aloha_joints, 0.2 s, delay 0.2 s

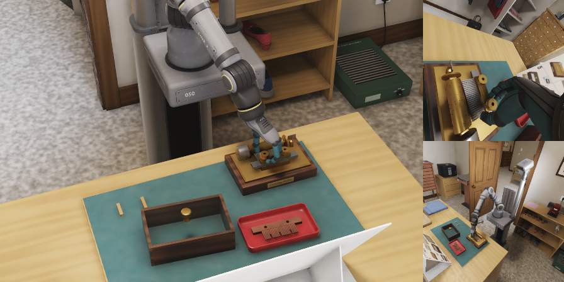R joints 38 34 45 106 -23 26 -13, 516 38 90, -15 -10 -98, 86 47 -18, 29, tips 13 19 104, 20 61 105, 5 60 105. Torso joints 557. Base. Camera 1693 -472 1221, -73 23 -65, 33 94 -3
[0.661, 0.598, 0.781, 1.849, -0.408, 0.453, -0.232, 0.36, 0.013, 0.019, 0.104, 0.020, 0.061, 0.105, 0.005, 0.060, 0.105, 0.557, 0.000, 0.000, 0.000]

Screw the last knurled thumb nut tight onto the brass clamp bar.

[0.784, 1.072, 1.143, 1.429, -0.484, 1.113, -1.343, 0.36, 0.012, 0.018, 0.104, 0.020, 0.060, 0.105, 0.005, 0.059, 0.105, 0.557, 0.000, 0.000, 0.000]
